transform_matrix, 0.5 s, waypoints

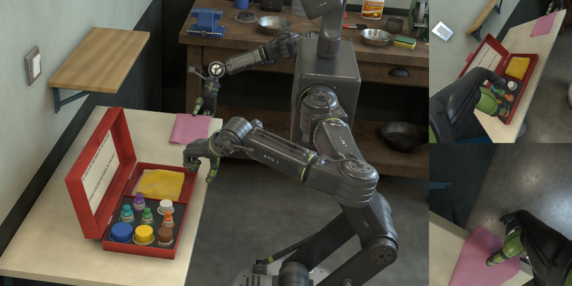R 442 -360 800, 25 87 -42, 5 -44 -90, 96, tips 15 -9 124, 24 102 125, 7 102 125, -10 40 66, -21 39 59. L 337 338 1055, 8 -6 -100, -78 62 -10, 40, tips 15 -19 124, 23 -74 125, 6 -75 125, -10 -40 66, -21 -39 60. Base. Camera 210 1626 1965, 6 -84 -53, -99 -10 5
right matrix: 0.967 0.051 0.249 0.442 -0.202 -0.441 0.875 -0.360 0.154 -0.896 -0.416 0.800; gripper: 0.096; thumb: 0.015 -0.009 0.124; index: 0.024 0.102 0.125; middle: 0.007 0.102 0.125; ring: -0.010 0.040 0.066; little: -0.021 0.039 0.059
left matrix: -0.626 -0.776 0.078 0.337 -0.780 0.624 -0.055 0.338 -0.006 -0.095 -0.995 1.055; gripper: 0.040; thumb: 0.015 -0.019 0.124; index: 0.023 -0.074 0.125; middle: 0.006 -0.075 0.125; ring: -0.010 -0.040 0.066; little: -0.021 -0.039 0.060
base: 0.000 0.000 0.000

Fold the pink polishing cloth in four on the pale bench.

right matrix: 0.969 0.040 0.245 0.440 -0.211 -0.388 0.897 -0.358 0.131 -0.921 -0.367 0.810; gripper: 0.089; thumb: 0.015 -0.003 0.126; index: 0.024 0.101 0.125; little: -0.020 0.039 0.059
left matrix: -0.626 -0.776 0.077 0.338 -0.780 0.624 -0.055 0.337 -0.006 -0.095 -0.996 1.055; thumb: 0.015 -0.019 0.125; index: 0.023 -0.073 0.125; little: -0.021 -0.039 0.059
